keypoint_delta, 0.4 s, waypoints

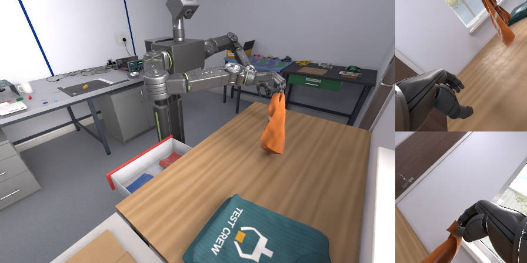R 317 273 717, 67 72 -17, 70 -69 -18, 0, tips 12 38 102, 17 49 105, 4 49 104, -11 45 102, -23 47 92. L 435 490 1198, 22 93 -31, -54 38 76, 40, tips 12 -13 105, 17 -66 106, 3 -66 105, -11 -67 102, -23 -68 92. Base. Camera 1412, -1 54 84, 100 3 0

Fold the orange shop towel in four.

R526479534517488514515486518t502509496i500492497m500498499r500500500l500500500 L500500500t500500500i500500500m500499500r500500500l500500500
